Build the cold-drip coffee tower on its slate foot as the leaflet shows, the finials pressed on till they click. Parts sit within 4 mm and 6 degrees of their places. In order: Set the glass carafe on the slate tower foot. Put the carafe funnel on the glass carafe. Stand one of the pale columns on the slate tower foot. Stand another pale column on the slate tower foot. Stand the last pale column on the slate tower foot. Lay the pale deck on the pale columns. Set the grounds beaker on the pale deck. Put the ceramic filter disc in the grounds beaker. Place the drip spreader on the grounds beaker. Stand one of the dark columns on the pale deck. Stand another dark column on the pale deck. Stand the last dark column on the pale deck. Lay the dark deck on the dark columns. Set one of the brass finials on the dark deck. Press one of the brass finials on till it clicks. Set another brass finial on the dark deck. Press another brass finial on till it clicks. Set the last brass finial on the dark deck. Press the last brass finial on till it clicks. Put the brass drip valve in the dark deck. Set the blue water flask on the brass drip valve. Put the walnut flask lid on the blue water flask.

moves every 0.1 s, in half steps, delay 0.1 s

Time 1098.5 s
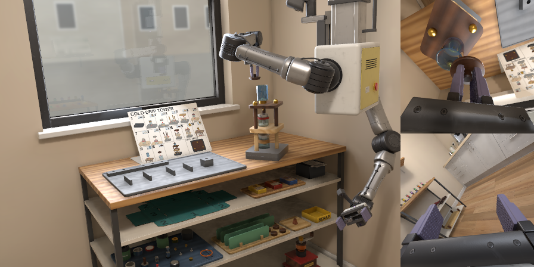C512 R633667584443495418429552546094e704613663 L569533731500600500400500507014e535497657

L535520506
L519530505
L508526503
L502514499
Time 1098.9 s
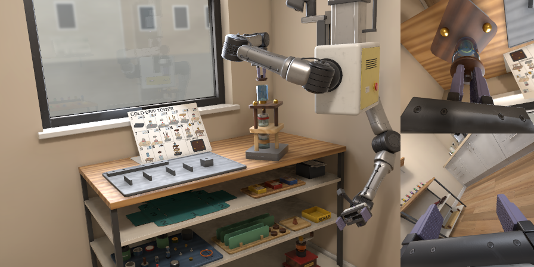C512 R633667584443495418429552546094e704613663 L576537733500600501400500507014e537499661

L499504498
hold
hold
L501506502498500501500e503496503
L501514502e504498505
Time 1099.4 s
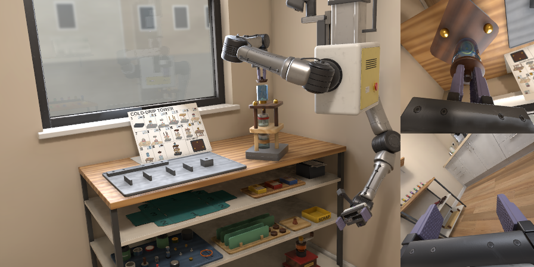C512 R633667584443495418429552546094e704613663 L576538733501600501400500507014e537499661

L501520502498502501500
L503522501
L503520501
L500516500
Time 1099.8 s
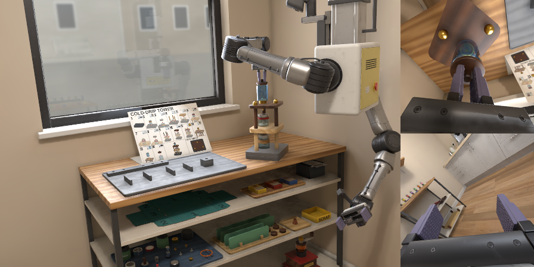C512 R633667584443495418429552546094e704614663 L577542733500600500400500508014e537500662

hold
hold
hold
L500502500500498500513
hold
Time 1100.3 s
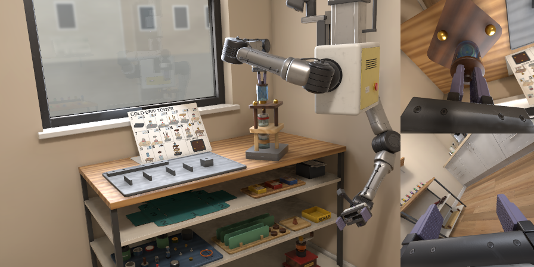C512 R633667584443495418429552546094e704614663 L577544733500600500400500508014e537501662

hold
hold
hold
hold
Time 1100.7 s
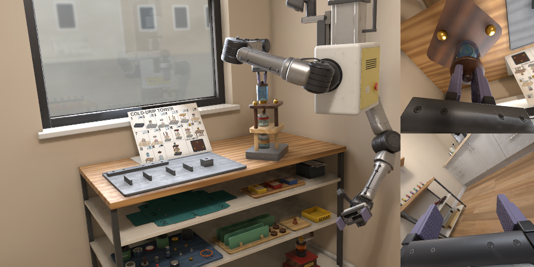C512 R633667584443495418429552546094e704614663 L577544733500600500400500507023e537501662

L500498500
hold
hold
hold
L500492500
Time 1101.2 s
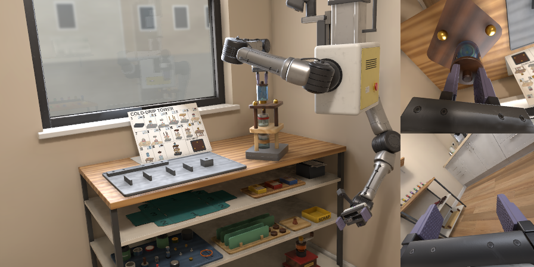C512 R633667584443495418429552546094e704614663 L577544733500600500400500507027e537501662

L500484500
L499476498
L495470493500502500540
L485470480500500500540
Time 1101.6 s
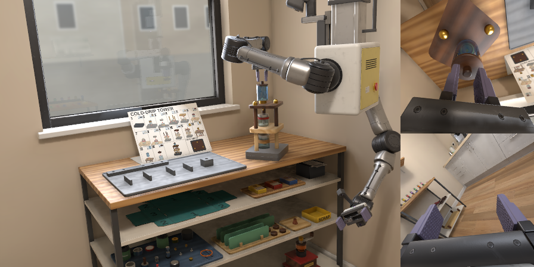C512 R633667584443495418429552546094e704614663 L577540733500600500400500508027e537499661

L473474464500500500540
L462474447500500500540
L453472436500500500540e466486432
L450470430498500501540e468484427
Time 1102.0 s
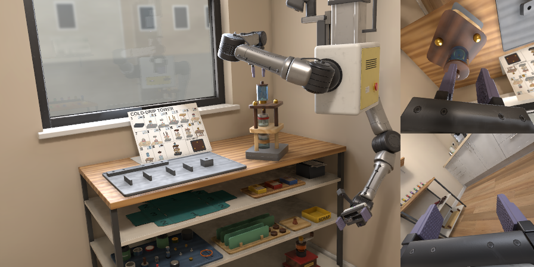C512 R634667584443495418429552546094e704614663 L570534724500600500400500508041e533497654

L451472432498500501540e471490428
L458476442500500500540e477496436
L467480453e484494448
L478486468e490498467
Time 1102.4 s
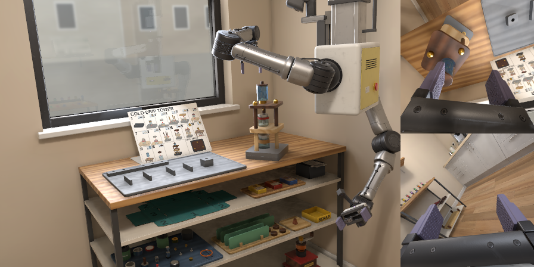C512 R633667584443495418429552546094e704614663 L560528710500600500400500508077e527495638

L488492481e494500481
L494498492
hold
hold
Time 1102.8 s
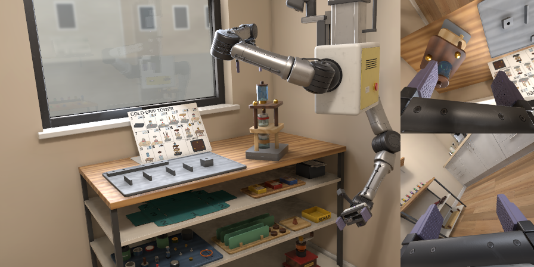C512 R633667584443495418429552546094e704614663 L558526706500600500400500508094e525495633

hold
hold
hold
hold
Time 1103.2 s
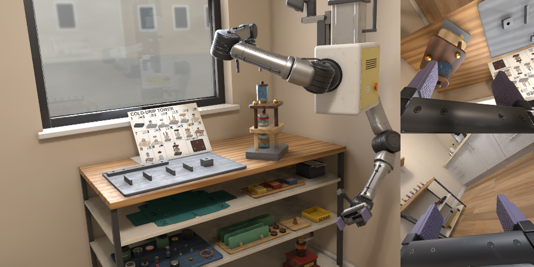C512 R633667584443495418429552546094e704614663 L558526706500600500400500508094e525495633

hold
hold
hold
hold
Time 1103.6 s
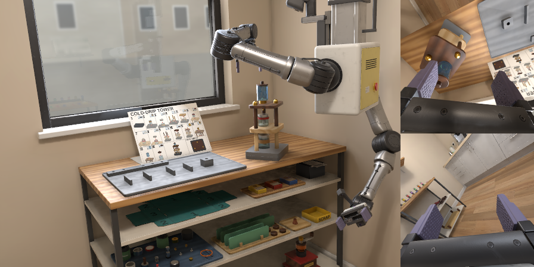C512 R633667584443495418429552546094e704614663 L558526706500600500400500508094e525495633

done
